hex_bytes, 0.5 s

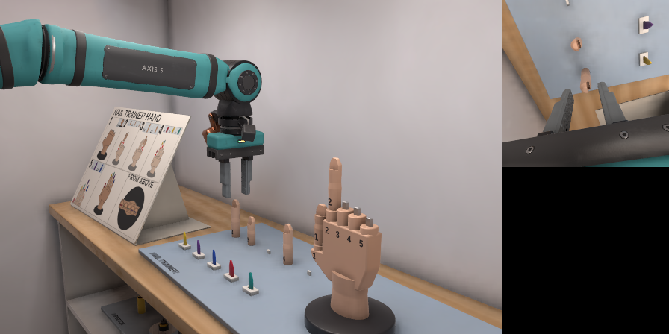R -36 247 1015, -2 100 2, -85 0 -53, 36. Camera 363, 0 19 98, 100 2 0

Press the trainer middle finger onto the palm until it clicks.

80D8008D380A7F6801ACA
